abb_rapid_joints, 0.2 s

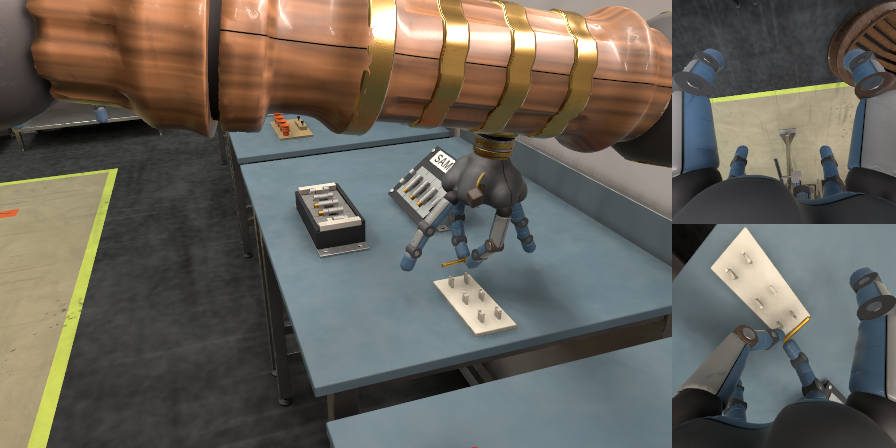R joints 47 81 -101 87 89 -80 -18, 713 -277 57, -10 8 -99, 52 85 2, 4, tips 0 -12 178, 117 0 177, 0 12 178, -129 0 171. L joints -22 87 83 120 -91 -97 -8, 503 522 258, 0 0 -100, 0 -100 0, 195, tips 0 110 179, 110 0 179, 0 -110 179, -110 0 179. Torso joints 408. Base. Camera -27 -573 521, 70 55 -46, 60 -80 -4
T_ROB_R: MoveAbsJ [47.4,81.0,-101.0,87.4,88.7,-79.9,-18.0], vmax, fine, tool0;
T_ROB_R: g_MoveTo 4.3;
T_ROB_R: Set_thumb [0.0,-12.0,177.8];
T_ROB_R: Set_index [116.8,0.0,176.5];
T_ROB_R: Set_middle [0.0,11.9,177.7];
T_ROB_R: Set_ring [-128.8,0.0,171.3];
T_ROB_L: MoveAbsJ [-22.0,87.2,83.1,119.8,-90.8,-97.4,-7.7], vmax, fine, tool0;
T_ROB_L: g_MoveTo 195.4;
T_ROB_L: Set_thumb [0.0,109.8,178.8];
T_ROB_L: Set_index [109.9,0.0,178.8];
T_ROB_L: Set_middle [0.0,-109.9,178.8];
T_ROB_L: Set_ring [-109.8,0.0,178.8];
Set_torso [407.9];
Set_base [0.0,0.0,0.0];

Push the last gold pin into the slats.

T_ROB_R: MoveAbsJ [44.6,82.3,-100.7,90.2,87.9,-79.7,-29.0], vmax, fine, tool0;
T_ROB_R: g_MoveTo 0.0;
T_ROB_R: Set_thumb [0.0,1.4,169.8];
T_ROB_R: Set_index [115.8,0.0,176.8];
T_ROB_R: Set_middle [0.0,-7.3,165.0];
T_ROB_R: Set_ring [-129.8,0.0,170.1];
T_ROB_L: MoveAbsJ [-21.9,87.3,83.0,119.7,-90.9,-97.4,-7.7], vmax, fine, tool0;
Set_torso [406.6];
Set_base [0.1,0.1,0.0];
